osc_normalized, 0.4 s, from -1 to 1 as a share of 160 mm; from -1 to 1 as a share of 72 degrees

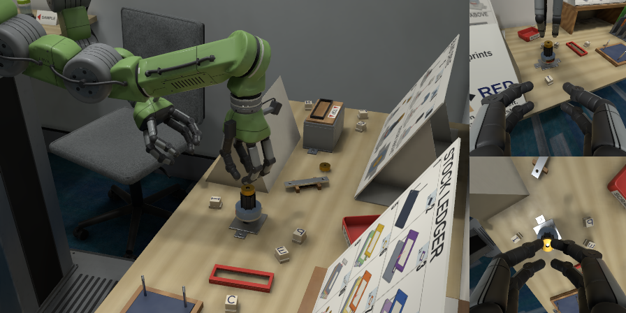R 640 -167 125, 0 0 -100, 86 -51 0, 9, tips 18 -13 144, 18 12 144, -18 12 144, -18 -12 144. L 462 -76 105, 73 -37 -58, -46 -89 0, 46, tips 18 31 147, 18 -31 147, -18 -31 147, -18 31 147. Base. Camera 900 -1093 741, -25 82 -51, 96 28 -3

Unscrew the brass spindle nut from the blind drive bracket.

[-0.006, 0.004, -0.069, 0.000, 0.002, 0.009, 0.68, 0.000, -0.094, 0.043, 0.000, 0.129, 0.062, 0.000, 0.131, 0.063, 0.000, -0.131, 0.063, 0.000, 0.000, 0.000, 0.000, 0.000, 0.000, 0.27, 0.000, 0.000, 0.000, 0.000, 0.000, 0.000, 0.000, 0.000, 0.000, 0.000, 0.000, 0.000, 0.000, 0.000, 0.000]
